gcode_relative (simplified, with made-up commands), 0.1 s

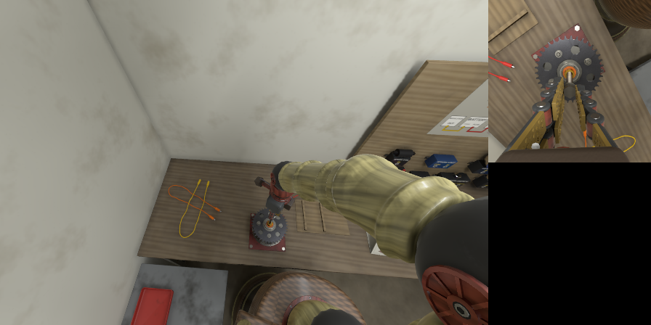R 332 205 242, -1 0 -100, -97 24 1, 16. Base. Camera 42 219 975, 53 20 -82, 35 -94 0

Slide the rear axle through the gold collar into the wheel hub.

G91 G1 X-0.6 Y0.6 Z-9.4 A0.0 B0.0 C0.0 S0.0
